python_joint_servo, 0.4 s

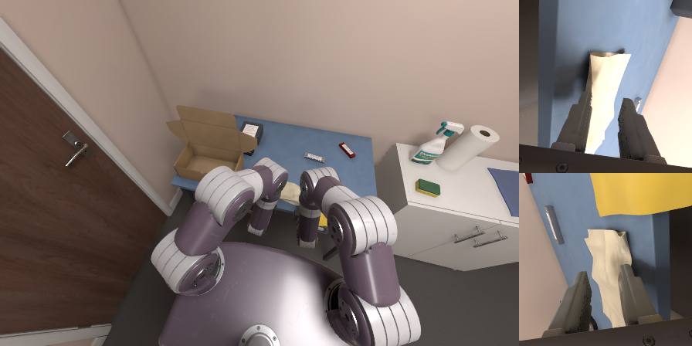R joints -26 57 52 90 19 -76 -79, 442 -84 848, 84 5 -54, -54 2 -84, 35. L joints -28 55 57 85 21 -74 -79, 445 74 848, 85 -6 -53, 53 3 85, 32. Torso joints 813. Base. Camera 12 17 1678, 55 14 -82, 24 -97 0
right.servo_j([-0.451, 1.001, 0.916, 1.564, 0.339, -1.322, -1.387])
right.gripper.move(0.035)
left.servo_j([-0.484, 0.962, 0.989, 1.483, 0.366, -1.285, -1.386])
left.gripper.move(0.032)
torso.move(0.813)
base.move(0.000, 0.000, 0.000)

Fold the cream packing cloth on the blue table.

right.servo_j([-0.303, 0.889, 0.921, 1.665, 0.104, -1.280, -1.358])
right.gripper.move(0.038)
left.servo_j([-0.299, 0.848, 1.009, 1.587, 0.097, -1.268, -1.353])
left.gripper.move(0.035)
